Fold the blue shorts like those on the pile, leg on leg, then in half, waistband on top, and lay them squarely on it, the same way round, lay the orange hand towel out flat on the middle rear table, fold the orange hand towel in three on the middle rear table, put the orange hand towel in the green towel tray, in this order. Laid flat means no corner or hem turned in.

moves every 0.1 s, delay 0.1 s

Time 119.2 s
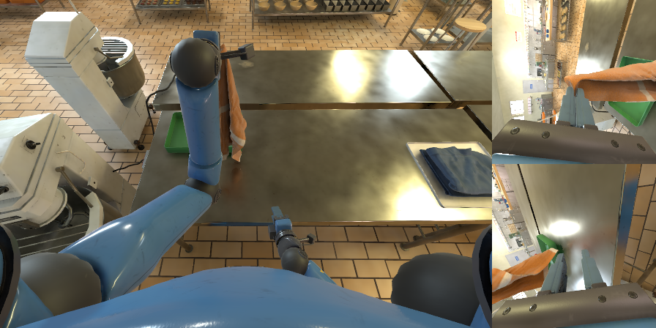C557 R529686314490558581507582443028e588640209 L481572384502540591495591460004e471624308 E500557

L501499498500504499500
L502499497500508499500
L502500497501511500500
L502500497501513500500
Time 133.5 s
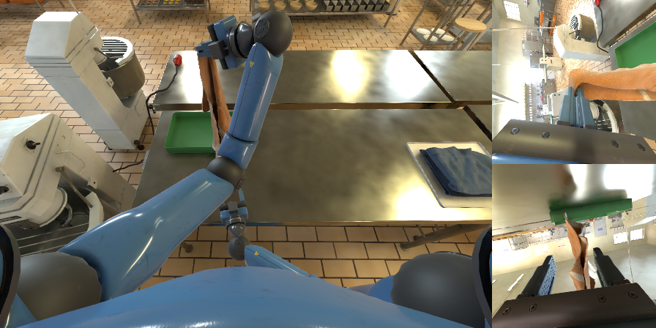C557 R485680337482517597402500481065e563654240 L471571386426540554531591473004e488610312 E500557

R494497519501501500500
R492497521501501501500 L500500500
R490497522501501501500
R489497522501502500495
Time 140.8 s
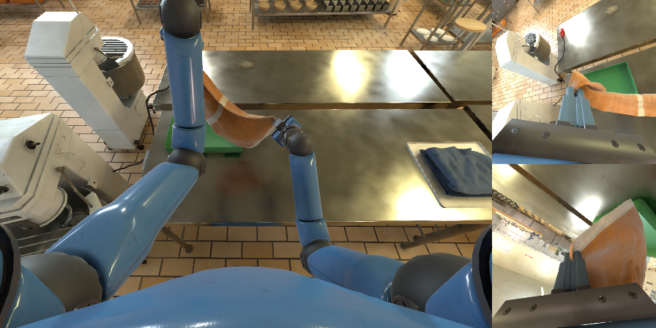C557 R533643392484548586434560454003e551650271 L453584402474568568581554478004e461611321 E500557

R519481515495493484500 L495520508497499491500
R517482515496494485500 L496522508497499491500
R516483515496494486500 L497524508497499491500
R515484514496494486500 L498525507497499491500
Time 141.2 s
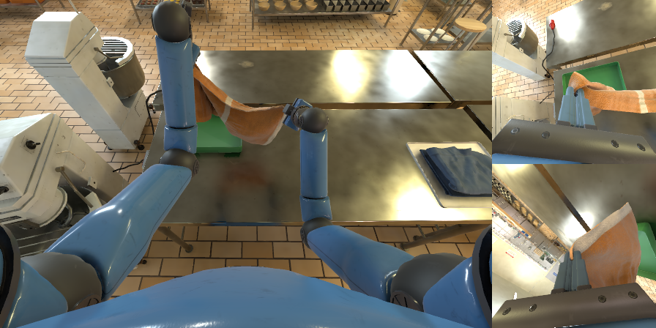C557 R542634399488558581455570444003e552645285 L451593406482574564588541477004e456613321 E500557

R513485513496494487500 L498525507497499492500
R511486513496494488500 L498525506497500493500
R509486513496495488500 L499525505497500493500
R508487512497495489500 L500525505497499493500
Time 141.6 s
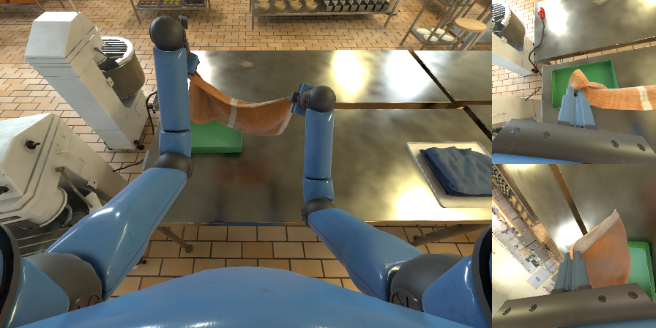C557 R548628406493565576475573436003e553638297 L450604410491579560593529476004e452616319 E500557

R506488511497495490500 L500523505498499493500
R506489510497496490500 L500522505498499494500
R505490509498496491500 L501521504498499495500
R503491508498496492500 L501518503499500495500
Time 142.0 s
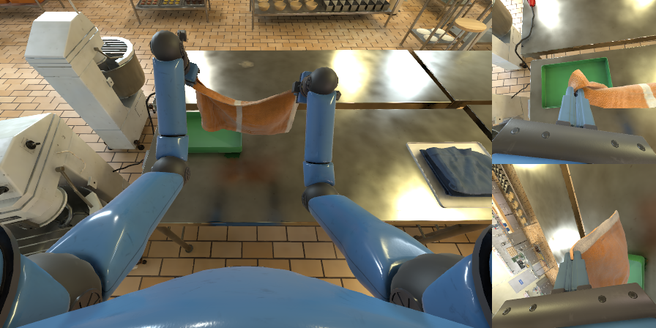C557 R551623411499569572491572431003e553631305 L450615412498582557595519476004e449618317 E500557

R502494505 L501510501499500497500
L500503500
hold
hold
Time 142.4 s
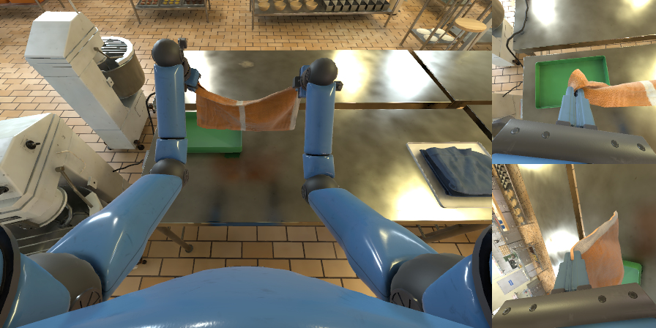C557 R552621413501571571499571429003e553628308 L451621413501583556596514477004e449620316 E500557

R500499499
hold
hold
R499499499
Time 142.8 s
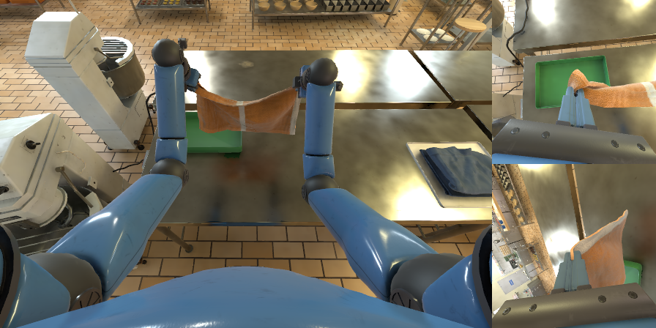C557 R552621413501570571499571430003e553628308 L451621413501583556596515477004e448620317 E500557

hold
hold
hold
hold
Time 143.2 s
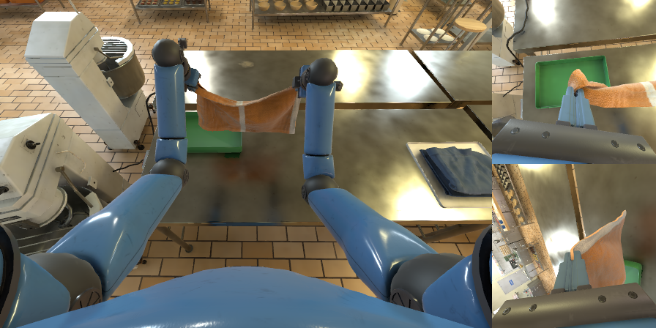C557 R552620413501570571499571430003e553628308 L451621413501583556596515477004e449620317 E500557

hold
hold
hold
L500499499
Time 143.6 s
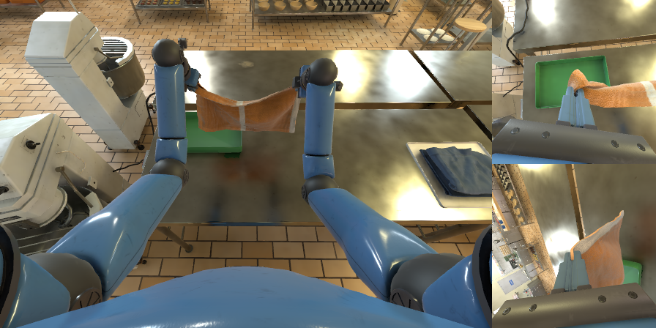C557 R552620413501570571499571430003e553628308 L451621413501583556596515477004e448620317 E500557

hold
hold
hold
hold
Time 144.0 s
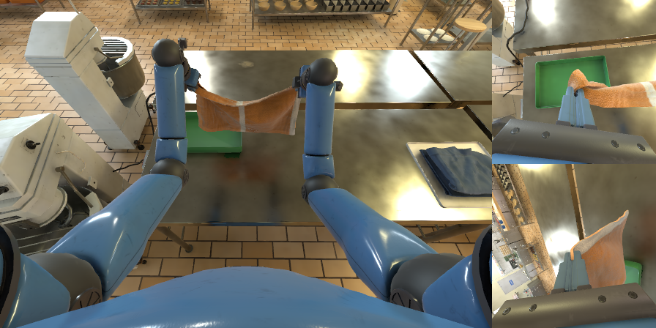C557 R552620413501570571499571430003e553628308 L451620413501583556596515477004e448620317 E500557

R502500500 L498500500
R504500500 L496499500
R505499500 L495499500
R505499499 L495499499
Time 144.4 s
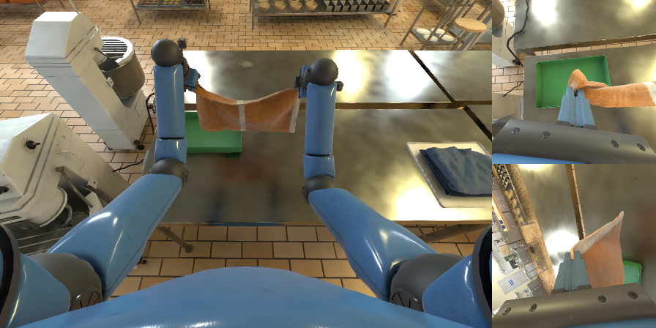C557 R553621413501570571499571430003e553628308 L450621413501583556596515477004e448619317 E500557

R505499499 L495499499
R505499499 L495500499
L497500500
hold
